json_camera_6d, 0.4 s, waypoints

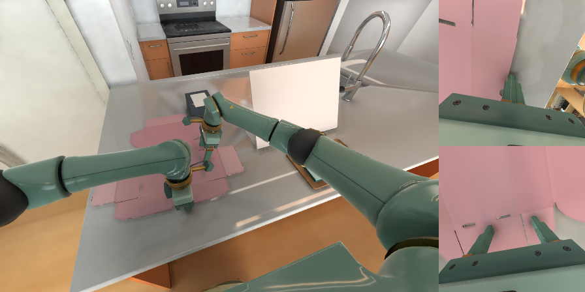R -62 22 672, -25 71 66, -24 -71 66, 80. L -99 186 524, 4 78 63, 27 60 -75, 0. Base. Camera 522, 0 -68 -73
{"right": {"position": [-0.062, 0.022, 0.672], "rotation": [-0.937, -0.004, -0.350, -0.245, -0.708, 0.663], "gripper": 0.080}, "left": {"position": [-0.099, 0.186, 0.524], "rotation": [0.963, -0.196, 0.187, 0.268, 0.600, -0.753], "gripper": 0.000}, "base": [0.000, 0.000, 0.000]}

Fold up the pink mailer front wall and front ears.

{"right": {"position": [-0.061, 0.027, 0.680], "rotation": [-0.938, -0.001, -0.348, -0.244, -0.710, 0.661], "gripper": 0.080}, "left": {"position": [-0.101, 0.168, 0.517], "rotation": [0.962, -0.198, 0.186, 0.270, 0.604, -0.750], "gripper": 0.000}, "base": [0.000, 0.000, 0.000]}
